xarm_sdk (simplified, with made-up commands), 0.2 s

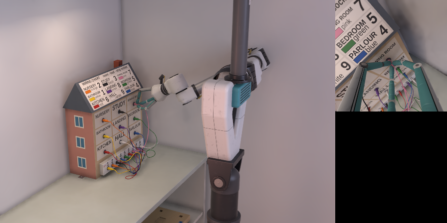R 630 -529 271, 83 -23 -51, -56 -27 -78, 4, tips 0 -6 198, 7 7 199, -8 7 199. Base. Camera -473 1439 1011, 41 -85 -33, -90 -43 -1
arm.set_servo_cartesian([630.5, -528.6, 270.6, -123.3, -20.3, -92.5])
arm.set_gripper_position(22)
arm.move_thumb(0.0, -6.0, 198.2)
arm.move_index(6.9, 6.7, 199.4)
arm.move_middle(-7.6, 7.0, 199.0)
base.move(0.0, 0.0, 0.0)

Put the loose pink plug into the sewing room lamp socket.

arm.set_servo_cartesian([637.4, -528.0, 271.3, -123.0, -20.2, -92.4])
arm.set_gripper_position(0)
arm.move_thumb(0.0, -2.4, 197.0)
arm.move_index(-1.6, -1.2, 196.0)
arm.move_middle(0.4, -1.3, 196.0)
base.move(0.2, 0.0, 0.0)
